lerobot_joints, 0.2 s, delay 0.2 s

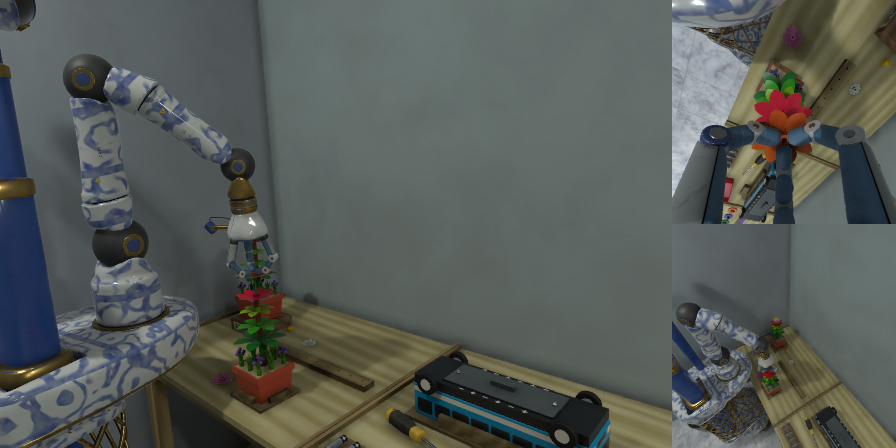R joints 6 -9 -43 138 -4 46 -34, 238 -208 297, 7 0 -100, 97 -22 7, 10, tips 0 -13 132, 11 7 132, -11 6 132. Torso joints 578. Base. Camera -552 -942 599, 83 53 -18, 53 -85 -6
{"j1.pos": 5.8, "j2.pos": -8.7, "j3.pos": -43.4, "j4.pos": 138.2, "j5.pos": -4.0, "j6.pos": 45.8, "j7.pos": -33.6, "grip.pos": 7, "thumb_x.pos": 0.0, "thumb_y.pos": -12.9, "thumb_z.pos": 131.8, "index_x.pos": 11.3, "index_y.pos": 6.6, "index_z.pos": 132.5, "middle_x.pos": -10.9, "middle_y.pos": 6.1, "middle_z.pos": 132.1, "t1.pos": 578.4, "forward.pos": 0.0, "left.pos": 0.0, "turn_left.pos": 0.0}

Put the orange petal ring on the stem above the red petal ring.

{"j1.pos": 5.8, "j2.pos": -7.7, "j3.pos": -44.0, "j4.pos": 139.4, "j5.pos": -3.2, "j6.pos": 43.4, "j7.pos": -34.8, "grip.pos": 0, "thumb_x.pos": 0.0, "thumb_y.pos": -11.0, "thumb_z.pos": 131.0, "index_x.pos": 6.8, "index_y.pos": 3.9, "index_z.pos": 129.8, "middle_x.pos": -6.6, "middle_y.pos": 4.3, "middle_z.pos": 129.5, "t1.pos": 578.4, "forward.pos": 0.1, "left.pos": 0.1, "turn_left.pos": 0.0}
